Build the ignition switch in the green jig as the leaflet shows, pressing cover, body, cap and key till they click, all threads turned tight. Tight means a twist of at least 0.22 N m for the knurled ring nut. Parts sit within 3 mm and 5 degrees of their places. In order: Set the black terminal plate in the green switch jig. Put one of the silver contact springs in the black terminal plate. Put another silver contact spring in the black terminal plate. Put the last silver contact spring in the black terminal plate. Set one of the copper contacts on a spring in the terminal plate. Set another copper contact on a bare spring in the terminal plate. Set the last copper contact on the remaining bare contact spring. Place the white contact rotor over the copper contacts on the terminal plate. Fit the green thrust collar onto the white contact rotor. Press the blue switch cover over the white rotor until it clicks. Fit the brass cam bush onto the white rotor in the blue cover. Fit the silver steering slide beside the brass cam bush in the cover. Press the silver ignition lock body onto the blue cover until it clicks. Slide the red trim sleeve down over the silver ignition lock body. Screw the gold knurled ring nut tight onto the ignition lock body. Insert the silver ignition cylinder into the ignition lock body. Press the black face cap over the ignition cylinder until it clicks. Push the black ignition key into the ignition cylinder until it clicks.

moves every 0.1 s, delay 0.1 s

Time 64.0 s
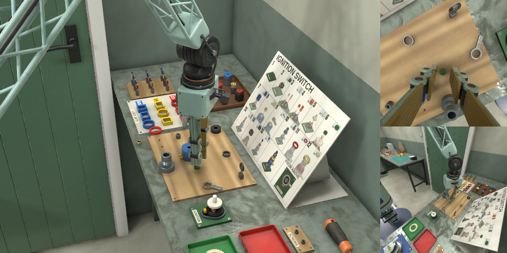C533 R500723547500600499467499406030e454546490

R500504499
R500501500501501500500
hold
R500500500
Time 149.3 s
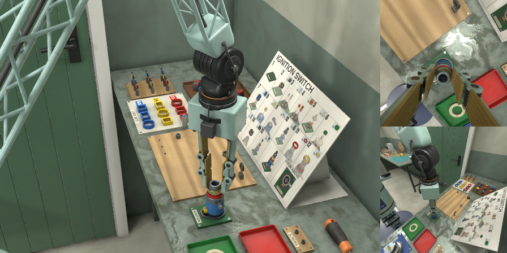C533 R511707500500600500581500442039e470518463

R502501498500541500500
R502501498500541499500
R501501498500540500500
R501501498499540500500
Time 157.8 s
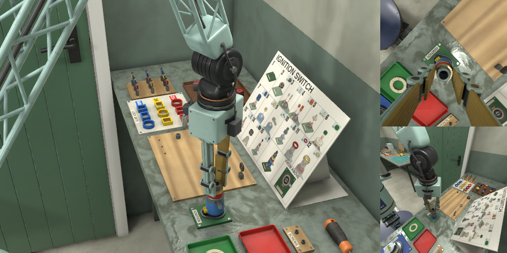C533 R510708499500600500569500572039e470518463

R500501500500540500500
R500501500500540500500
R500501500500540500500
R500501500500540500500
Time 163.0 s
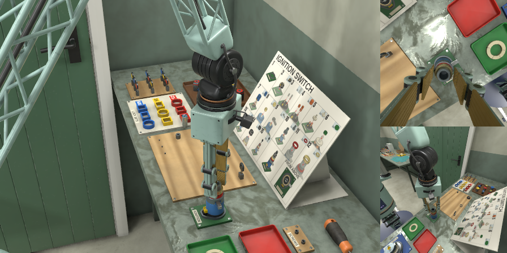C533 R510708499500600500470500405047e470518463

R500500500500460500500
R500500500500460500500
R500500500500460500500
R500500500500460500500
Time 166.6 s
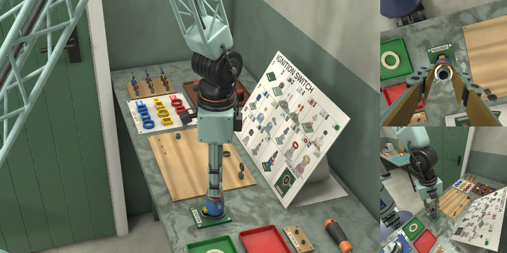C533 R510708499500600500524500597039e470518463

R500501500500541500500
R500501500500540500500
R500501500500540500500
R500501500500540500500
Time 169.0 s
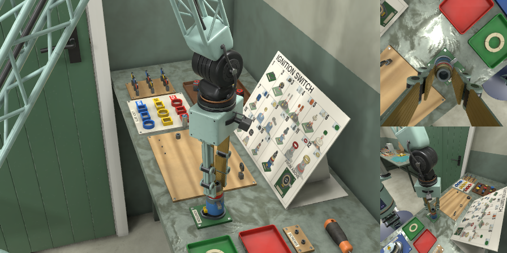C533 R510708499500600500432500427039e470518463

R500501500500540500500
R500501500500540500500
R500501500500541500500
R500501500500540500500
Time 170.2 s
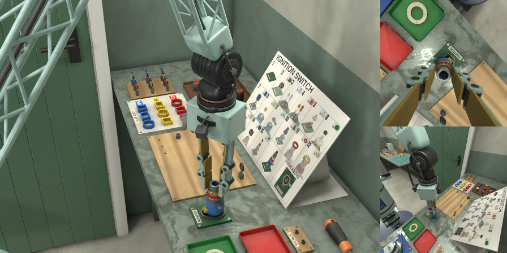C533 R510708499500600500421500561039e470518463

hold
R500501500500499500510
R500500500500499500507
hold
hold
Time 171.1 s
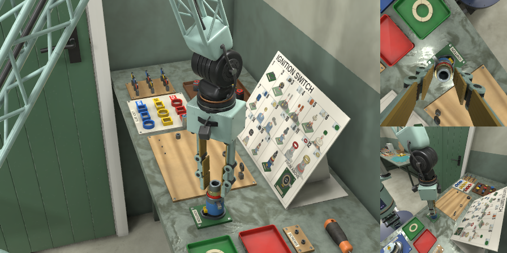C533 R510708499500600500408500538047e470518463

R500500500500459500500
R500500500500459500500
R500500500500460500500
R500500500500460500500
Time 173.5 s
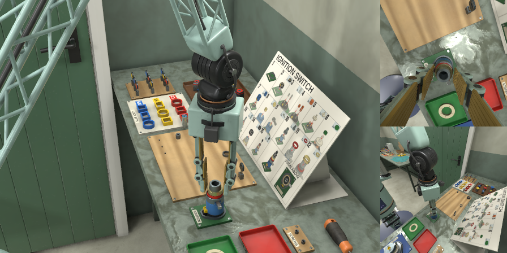C533 R510708499500600500597500477040e470518463

hold
hold
R500500500500501500493
R500500500500512500504
R500500500500529500500
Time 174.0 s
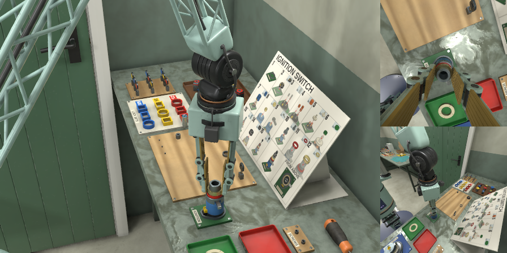C533 R510708499500600500597500475039e470518463

R500501500500538500500
R500501500500540500500
R500500500499540500500
R500500500499541500500
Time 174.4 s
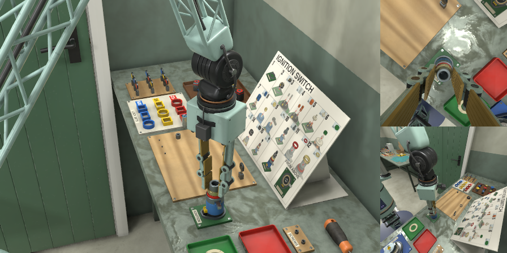C533 R510708499500600500569500427039e470518463

R500500500500541500500
R500500500500541500500
R500500500500540500500
R500500500500540500500
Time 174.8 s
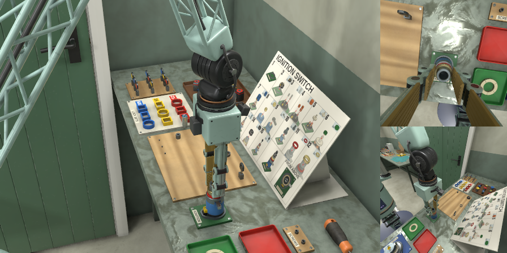C533 R510708499500600500514500401039e470518463

R500500500500540500500
R500500500500541500500
R500500500500542500500
R500500500500541500500
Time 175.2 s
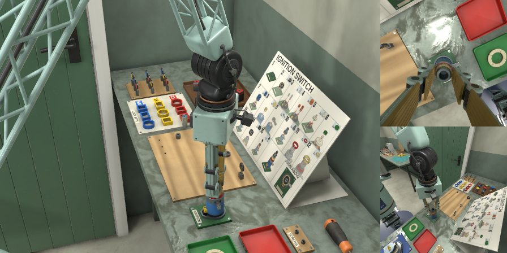C533 R510708499500600500455500411040e470518463

R500500500500538500500
R500500500500531500500
R500500500500521500500
R500500500500511500500
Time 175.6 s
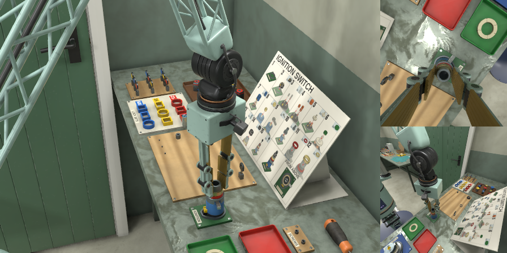C533 R510708499500600500418500443040e470518463

hold
hold
R500500500500497500500
R500500500500493500500
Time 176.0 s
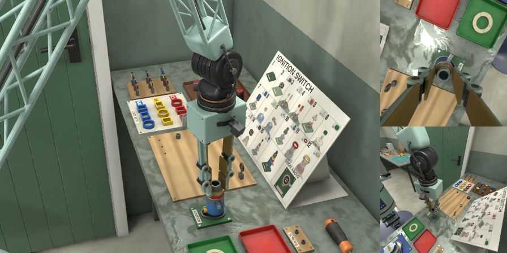C533 R510709499500600500415500447039e470518463

R500500500500493500500
R500500500500495500510
R500500500500498500507
hold
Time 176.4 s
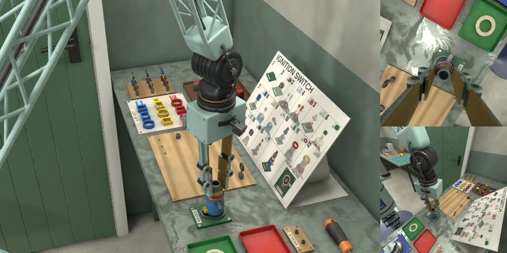C533 R510709499500600500420500440039e470518463

hold
hold
hold
R500500500500500500485
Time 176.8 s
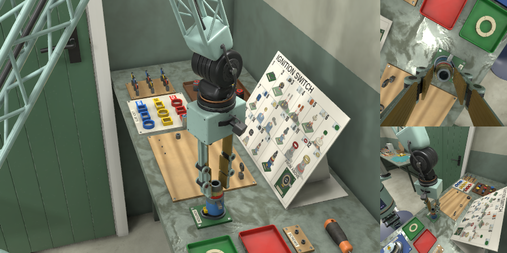C533 R510709499500600500420500440046e470518463

hold
hold
hold
R500500500500506500500
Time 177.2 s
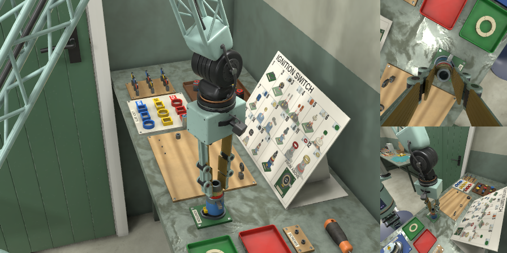C533 R510709499500600500420500440039e470518463

R500500500500517500490
R500500499500526500500
R500500500500531500500
R500500500500531500500
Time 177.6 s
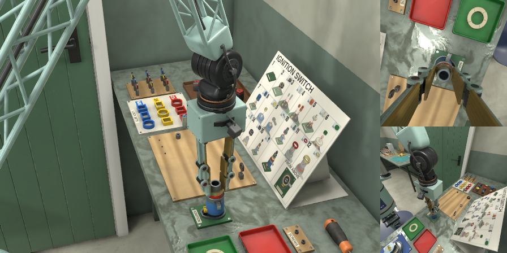C533 R510708499500600500405500469039e470518463

R500500500500525500500
R500500500500517500500
R500500500500509500500
hold
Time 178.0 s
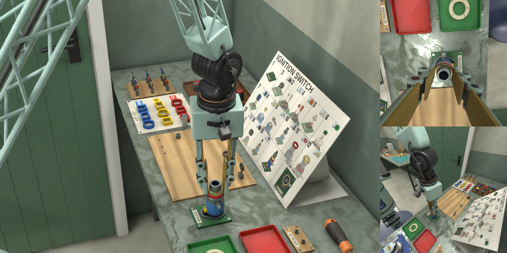C533 R510709499500600500400500493039e470518463

hold
R500500500500497500500
R500500500500493500500
R500500500500493500500
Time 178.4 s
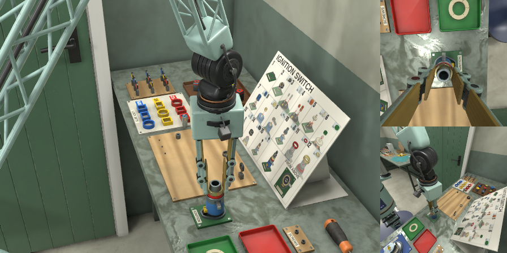C533 R510709499500600500401500489039e470518463

R500500500500495500510
R500500500500497500507
hold
hold
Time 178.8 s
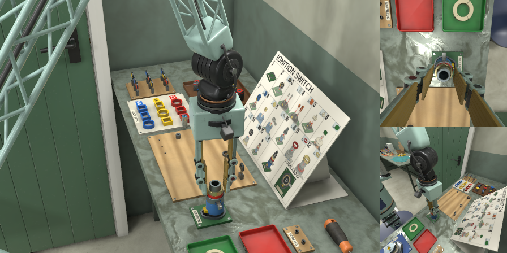C533 R510709499500600500401500484046e470518463

hold
hold
R500489500
R500478502
R497471512
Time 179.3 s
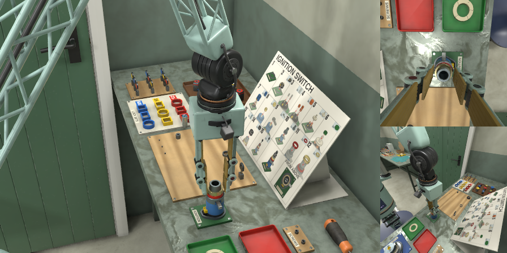C533 R510705499500600500401500484046e468516461

R494472527500500500484
R489481545
R486492558
R485501565
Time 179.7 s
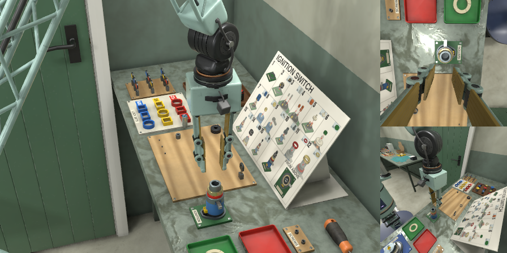C533 R507695513501600500401500484030e460514467

R485502565
R485501565
R484502566502499501500
R484502565
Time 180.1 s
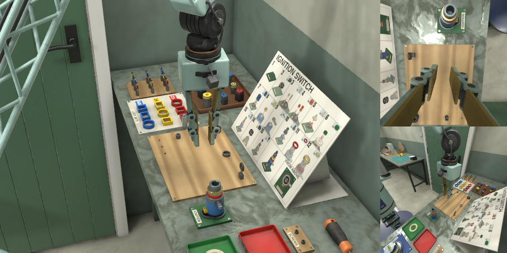C533 R502696540500600498401500484030e456522482

R485503565
R485505565
R485508565
R485511565
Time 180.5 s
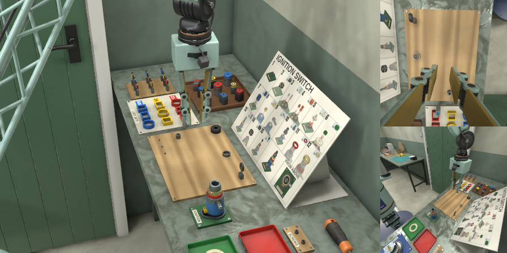C533 R496697568499600498401499484030e452533498

R485515564503499500500
R486520559
R488525553
R491529540
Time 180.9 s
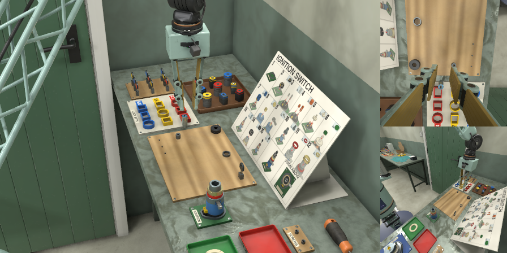C533 R491703594499600498402499483030e450549513

R494530527
R497525514
R499518506
R500509501
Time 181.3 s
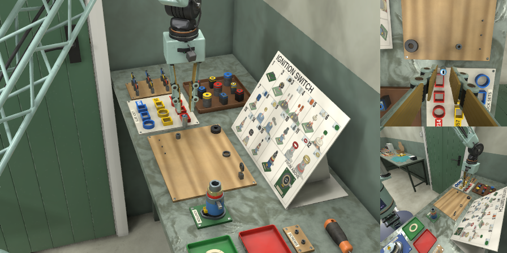C533 R489714604499600498402499483030e450558520

R500504500
R500502500
hold
hold
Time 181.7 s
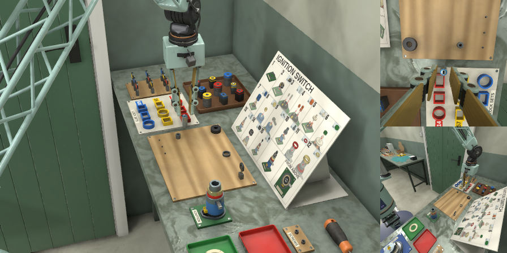C533 R489716604500600500402500483030e451558520

hold
R500503500
R500506500499499499500
R500508500
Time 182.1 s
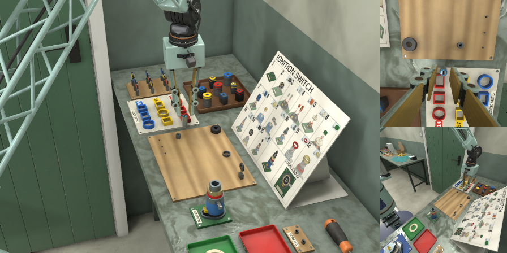C533 R489717604500600500402500482030e451559520

R499508500
R500507499
R500505500
R500502500
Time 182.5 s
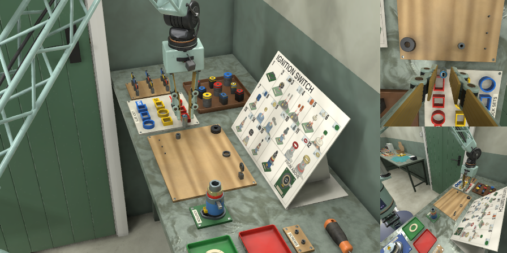C533 R489720604500600499402500482030e451560521

hold
R500500500500500500485
hold
hold
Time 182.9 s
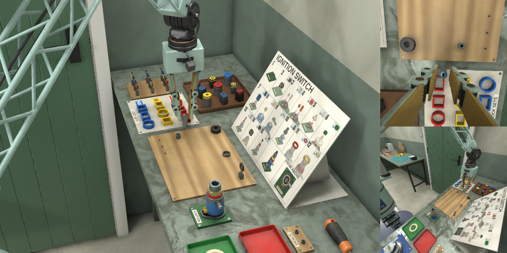C533 R489720604500600499402500482018e451561522

hold
hold
R500500500500500500497
R500500500500500500497
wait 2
R500489500
R500477499
R502462492
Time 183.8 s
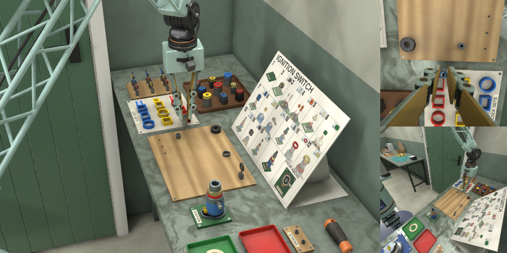C533 R489717604500600499402500482017e450558520

R504455482
R508456466
R512464452
R514475443499501501500
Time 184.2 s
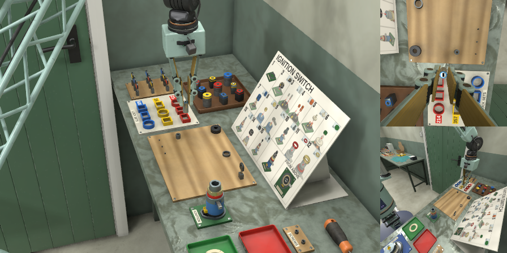C533 R491700594501600501402501482017e449541507

R515481438
R514488437
R515491436
R515494436
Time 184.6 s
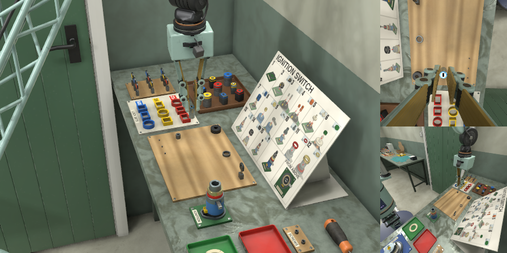C533 R496692567501600502402501483017e452526490

R515496436
R515498436
R515498436498501500500
R515499436
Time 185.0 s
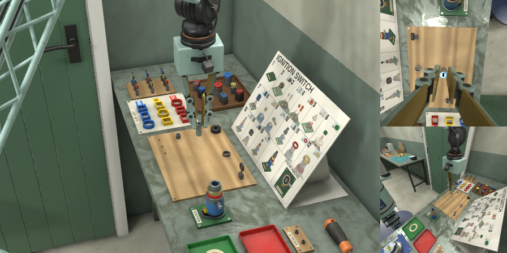C533 R502691540500600502401501483017e455516474

R515500436
R515501438
R514501442
R511501451
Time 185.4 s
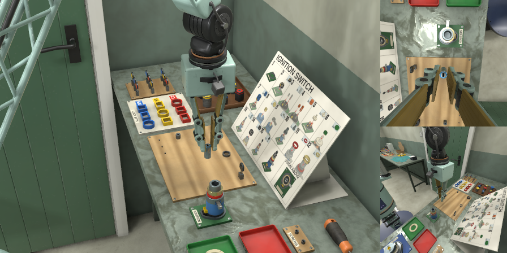C533 R507690513501600502401501484017e458510460

R509502462
R506504475
R504506485
R502506494
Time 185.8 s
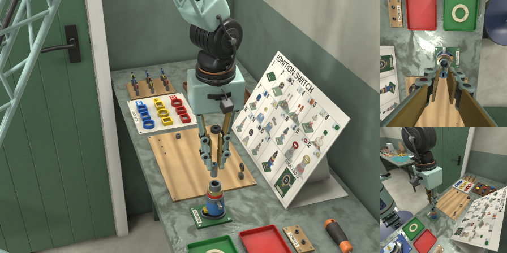C533 R510691499500600502401501484017e461509454

R500504498
hold
R500500500
hold
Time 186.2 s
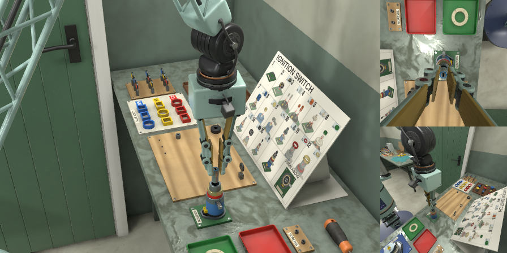C533 R510693498500600500401500484017e461509455

hold
R500501500499501501500
R501503499
R501505499500501500500
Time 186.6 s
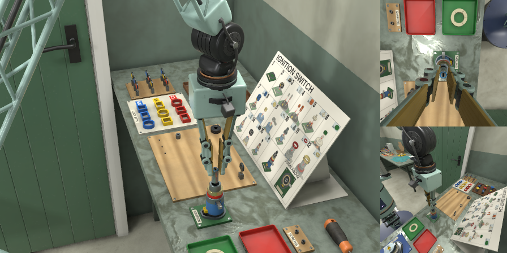C533 R510693498499600499401499485017e462510455

R500506499
R500509500
R500513501
R500515500
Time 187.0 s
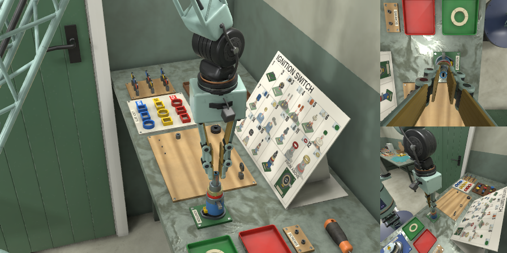C533 R510697497500600500401500485017e464512457

R500515500
R500512500
R499509500
R500505500
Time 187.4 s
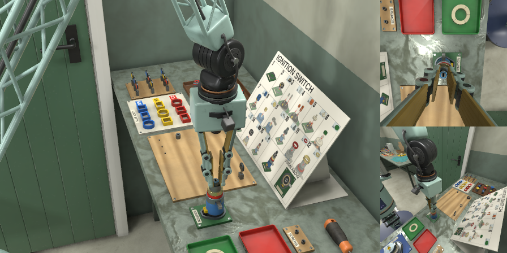C533 R510703498500600499401500485017e467515460

hold
hold
R500500500500500500507
hold
hold
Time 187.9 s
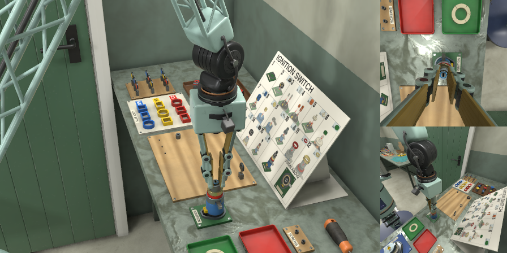C533 R510703498500600500401500485021e467515460

R500500500
hold
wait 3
R500491500
R500482503
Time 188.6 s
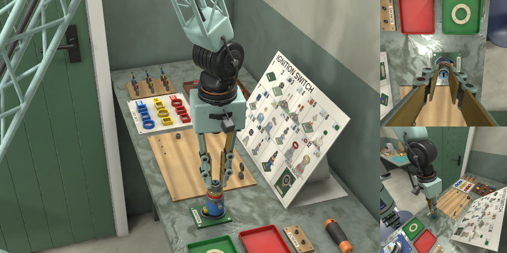C533 R510702498500600500401500485025e467514459

R500479518
R500484536500500500523
R501491551
R500497558
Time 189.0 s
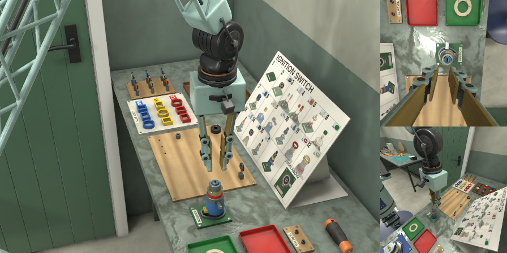C533 R511694511500600499401500485034e462514463

R501502563
R501503563501499500500
R501504562
R500505562502499500500
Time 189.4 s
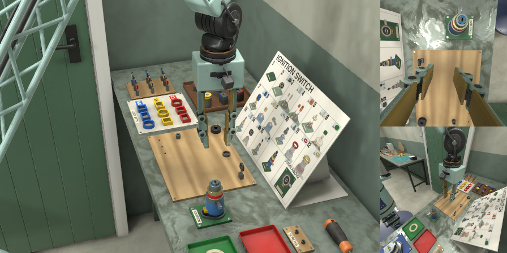C533 R512695537500600498401499485048e462523478

R500507561
R501509561
R501512561
R501514561503499499500
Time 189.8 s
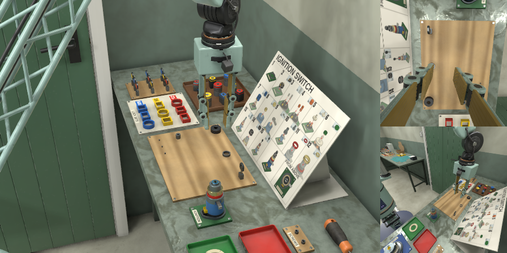C533 R513698563499600497401499484048e463535493

R501518560
R501523558
R501529551
R500533542503499499500
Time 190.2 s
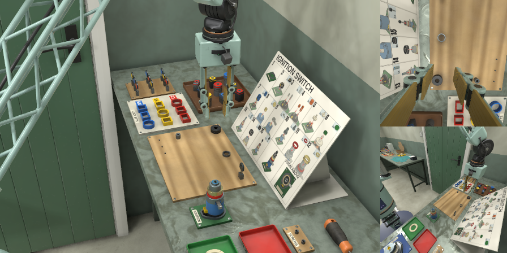C533 R514707587499600497401499483048e464553509

R501533529
R501532517
R501524507
R500516503
